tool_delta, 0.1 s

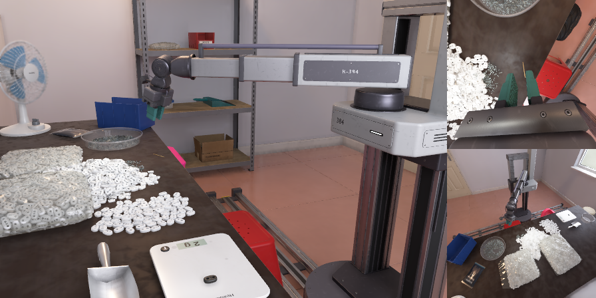R -246 280 1337, -26 95 20, 61 0 79, 19. Base. Camera 1150, 0 29 96, 100 0 0

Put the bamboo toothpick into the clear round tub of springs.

R491500526500500500500
